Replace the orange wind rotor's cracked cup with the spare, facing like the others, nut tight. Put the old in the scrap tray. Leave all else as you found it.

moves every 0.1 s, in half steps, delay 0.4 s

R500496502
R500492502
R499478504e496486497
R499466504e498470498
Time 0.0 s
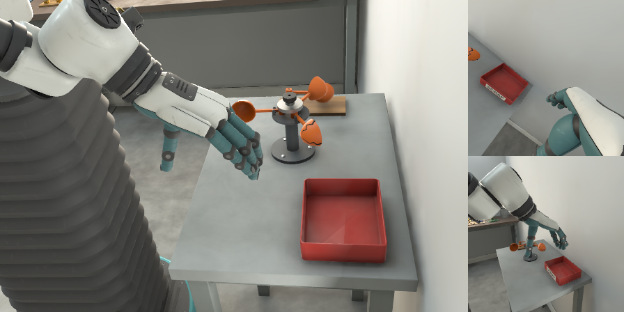C536 R478593376500600500600500491096t515488623i521606624m504606625r487607622l472604602e391500352

R499462504e500464498
R498476502e500478498
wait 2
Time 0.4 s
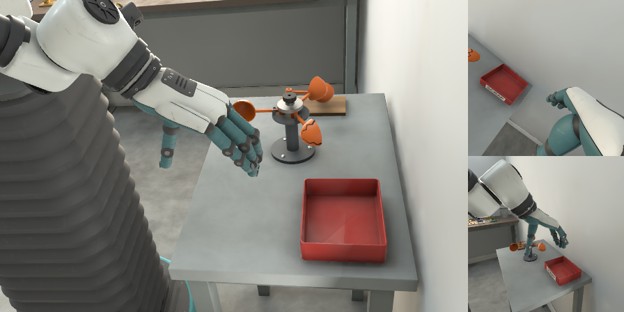C536 R478591376500600500600500491096t515488623i521606624m504606625r487607622l472604602e390499352

hold
hold
hold
hold
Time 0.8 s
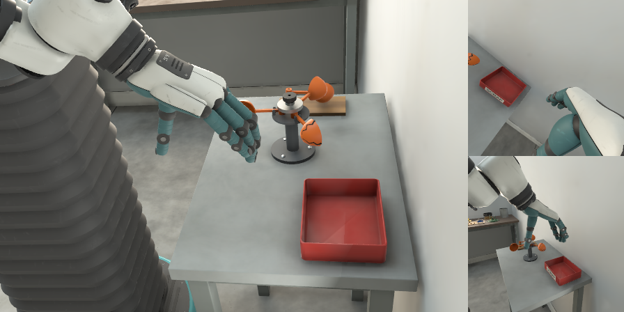C536 R478587376500600500600500491096t515488623i521606624m504606625r487607622l472604602e391493353

R499496504i501500500r500494501l500499500
Ri502500500m501500500r500467498l502482507
Rm502500500r502439474l505451500
Rm502500500r502446453l507438474
Ri501500500r504471452l505458454
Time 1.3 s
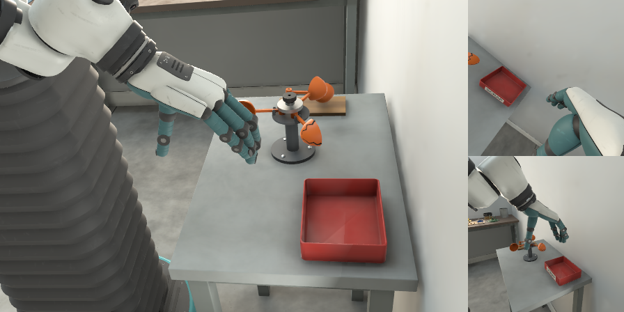C536 R478587376500600500600500491096t515488623i521606624m504606625r487606622l472604602e391493353

Rr502493474l503487462
Rr500499492l501500483
Rr500500495l501500494
Rr500501496l500500496
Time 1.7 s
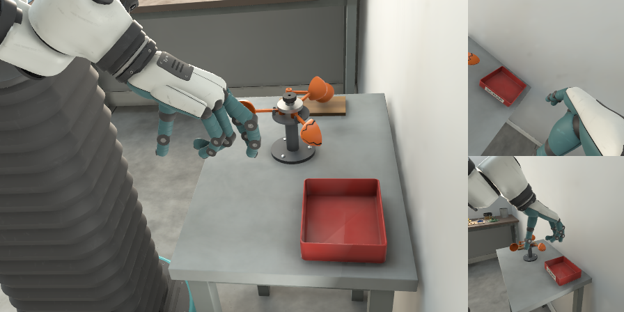C536 R478587376500600500600500491096t515488623i523606624m506606625r490542586l477543590e391493353

R500496500l500500498
R501492492498502498500l500500499
R503486484497504495500
R502484476495506493500
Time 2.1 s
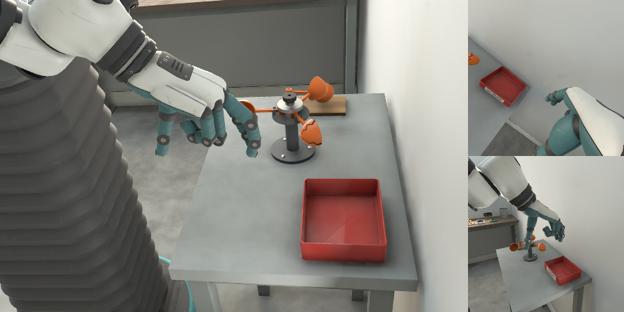C536 R478587376500600500600500491096t515488623i524605624m506606625r490540568l479539561e391493353

R501482468493506491500
R502478462493508491500
R501476456491510490500
R498476453492510488500
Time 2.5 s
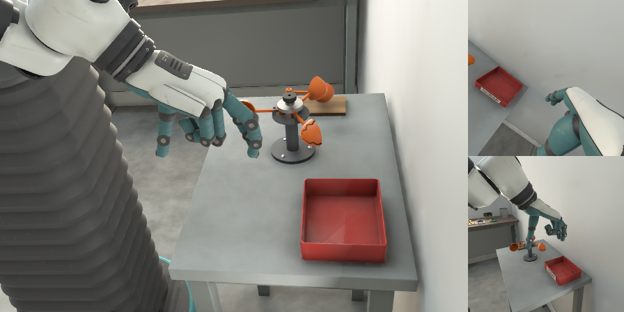C536 R478585374502600499599498489096t515488623i524605624m506606625r490540567l479539560e389494352

R494478448492512488500
R493480446491514490500
R491482448491514492500
R488486449491516492500
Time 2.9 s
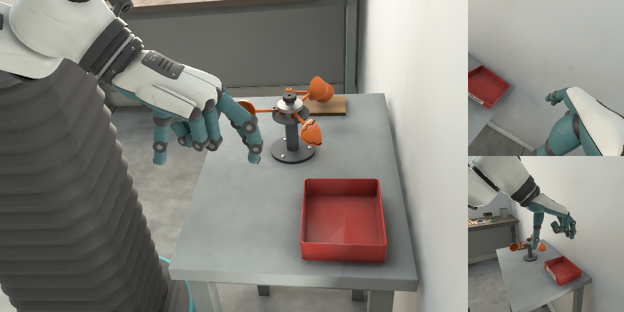C536 R479581364509599493598490483096t515488623i524605624m506606625r490540567l479539560e382500348

R486492453493516493500
R485498459495516495500
R486504465498514498500
R486508473500512502500
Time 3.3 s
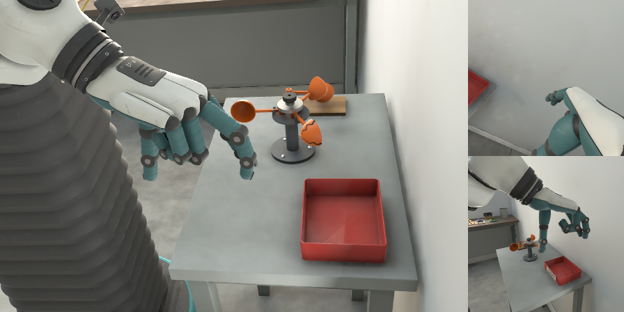C536 R477578352515598487595483475096t515488623i524605624m506606625r490540567l479539560e372512344

R487514484502512502500e493600515
R489518492501510504500e498606524
R493522503503508505500e507604530
R498524512505506507500
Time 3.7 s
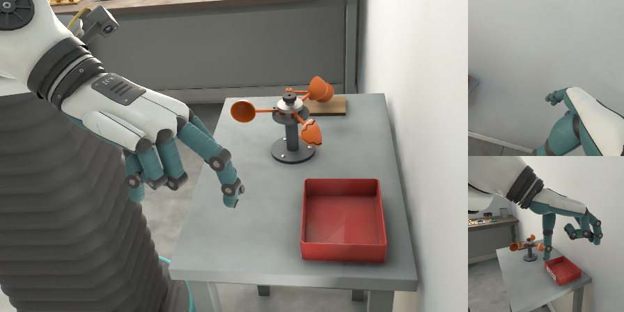C536 R474578343516597483591479465096t515488623i524605624m506606625r490540567l479539560e365531343

R501524520507502507500
R505522529509500508500
R507520534509498508500
R510518538509496508500
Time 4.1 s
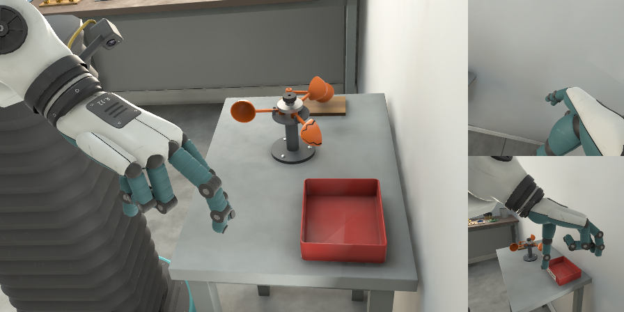C536 R472583342512598484589483458096t515488623i524605624m506606625r490540567l479539560e365552347

R510514538509494508500
R509512540507494505500
R510508538507494505500
R510506536507494505500
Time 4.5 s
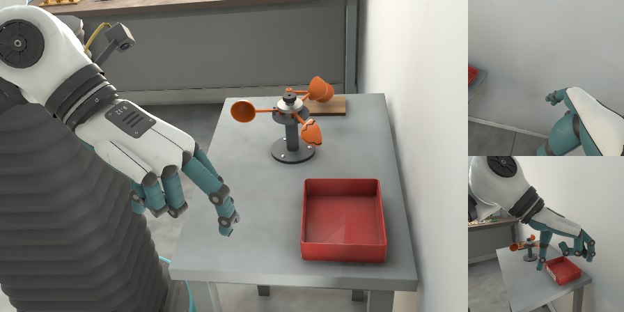C536 R472588348506599491590490458096t515488623i524605624m506606625r490540567l479539560e371570356

R509502532505494505500
R508502528504494503500
R507500521504496503500
R504498513
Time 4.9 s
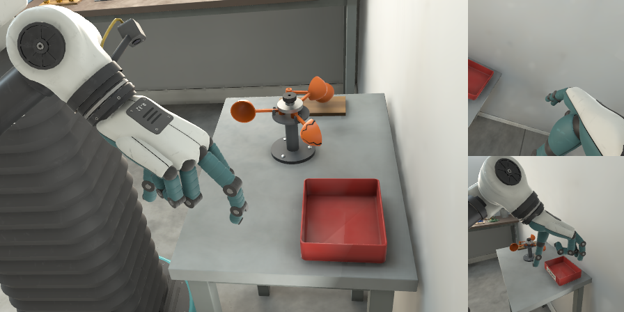C536 R474591356502600497592497462096t515488623i524605624m506606625r490540567l479539560e378579364

R501496506500498500500
hold
hold
hold
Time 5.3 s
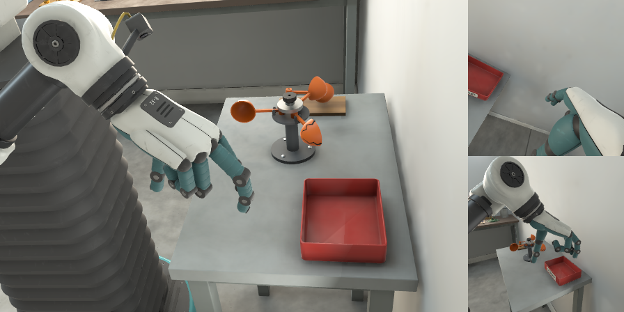C536 R476592361500600500594500465096t515488623i524605624m506606625r490540567l479539560e383583370

hold
hold
R499494506
hold
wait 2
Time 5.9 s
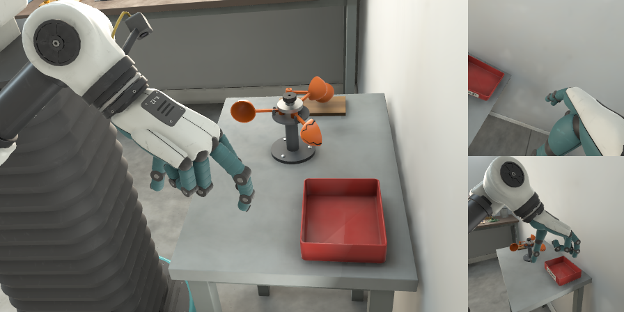C536 R476592361500600500594500466096t515488623i524605624m506606625r490540567l479539560e383584370

B500501502
B500508510
B501518525
R502494511 B501529540
B501539554
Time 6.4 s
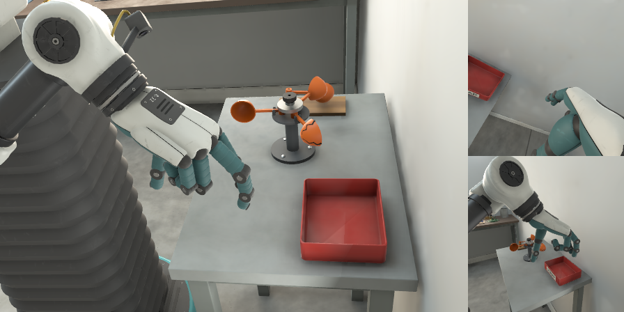C536 R476591361500600500594500466096t515488623i524605624m506606625r490540567l479539560e384584370

B501547564
B501552570
B500553572
B500551570
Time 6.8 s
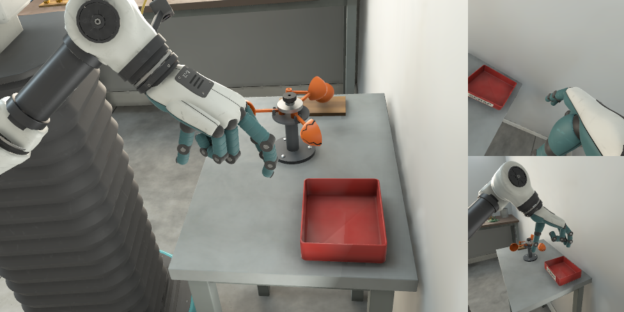C536 R485591379500600500597500474096t515488623i524605624m506606625r490540567l479539560e392584379

B500547565
B501541557
B501531544
B501521530
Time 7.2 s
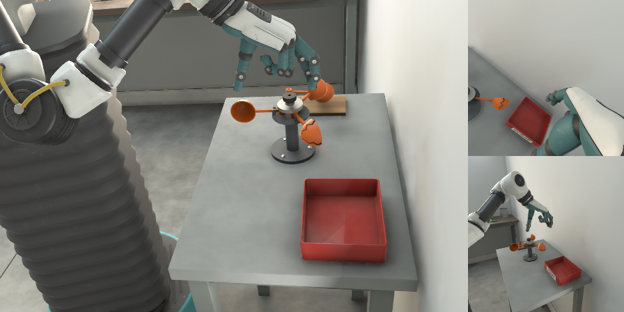C536 R504591429500600500600500494096t515488623i524605624m506606625r490540567l479539560e411584407

B500511515
hold
hold
hold
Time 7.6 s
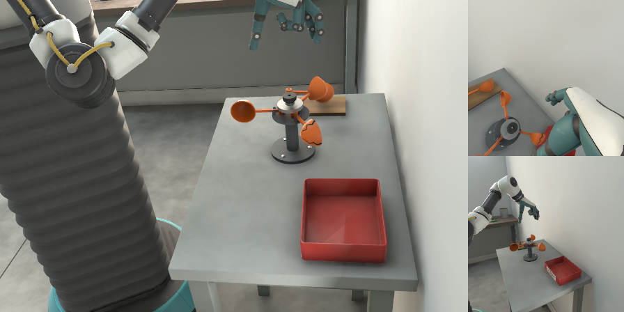C536 R510591466500600499600500510096t515488623i524605624m506606625r490540567l479539560e422583431

hold
hold
hold
hold
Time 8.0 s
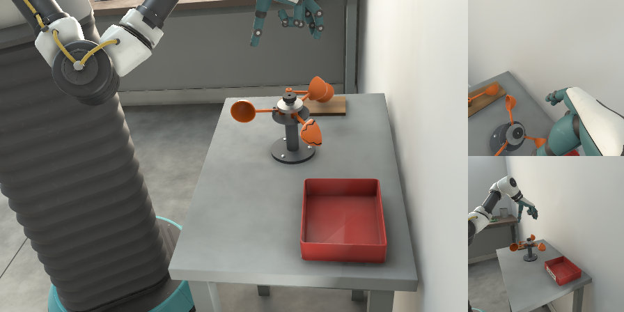C536 R510591468500600500599500511096t515488623i524605624m506606625r490540567l479539560e424583435

hold
hold
hold
R497502504500508500500t500509501i500488501m500491500
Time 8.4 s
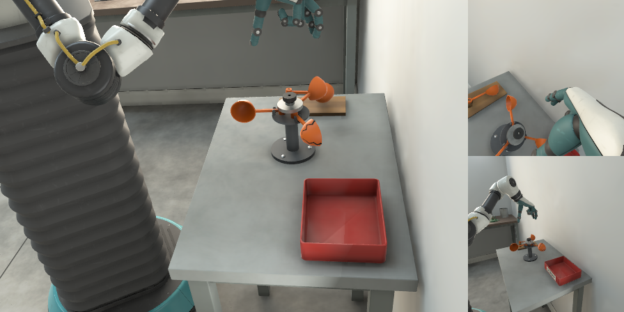C536 R510591469500600500599500511096t515488623i524605624m506606625r490540567l479539560e424584436

R499512504500518500500t500512501i500485501m500488500
R499526504500534500500t500514501i500487500m500488500
R500540502500550500500t500512500i500489500m500488500
R500552502500566500500t500512500i500488500m500488500
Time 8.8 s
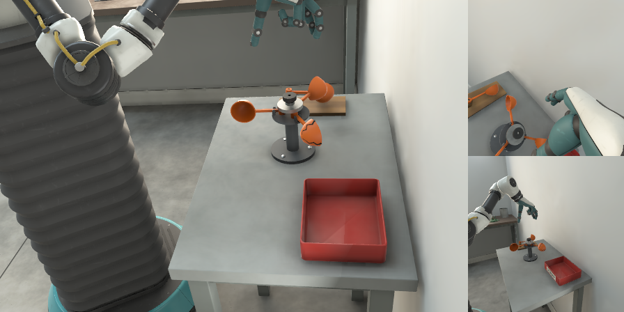C536 R510591468500600500599500511096t515488623i524605625m506606625r490540567l479539560e424584436

R500562502498576500500t500512500i500488500m500488500
R500562502498578500500t500512500i500489500m500488500
R500562502498578500500t500510500i500495500m500490500
R500556502498570500500t500502500i500497500m500495500
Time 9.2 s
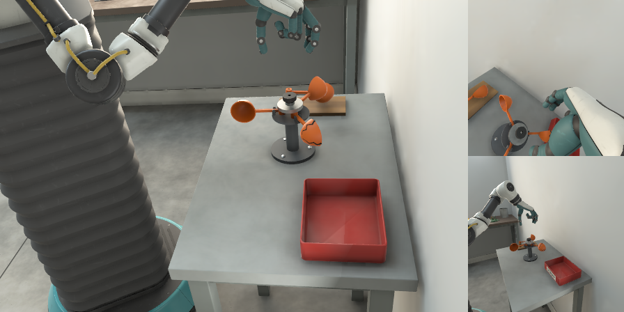C536 R510598468500600501598500482067t515505624i524586625m506589625r490540567l479539560e422591447

R500550502498558500500t500502500m500497500
R498546500500536500500t500502500i500497500r500500499
R498544500500514500500t501512498i499493499m500494498r500500497l500500498
R496536499t500504499i500498499m500498499r500500499l500500499
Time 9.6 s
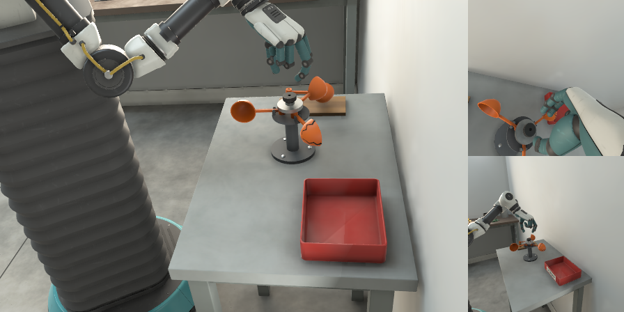C536 R511611469500600500575500433041t515519624i524574625m506575625r490540567l479539560e421598468

R496524501t500498500i500502500m500501500r500500501l500500501
R498510502l500500501
hold
hold
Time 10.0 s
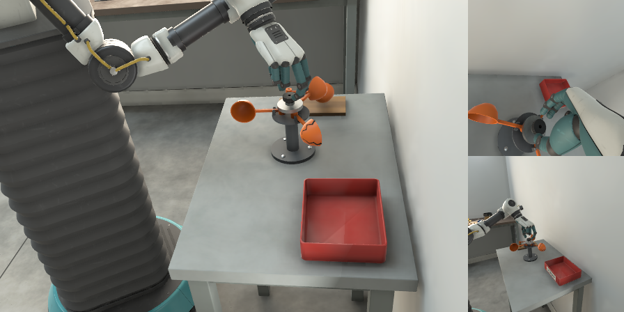C536 R511622468500600500558500419030t516525624i523569625m506571624r490540565l479539559e421598475

R498496502
Rt500505500i500496500m500496500
hold
Rt500505500i500495500m500496500
R497496504500498500500t500504500i500496500m500496500
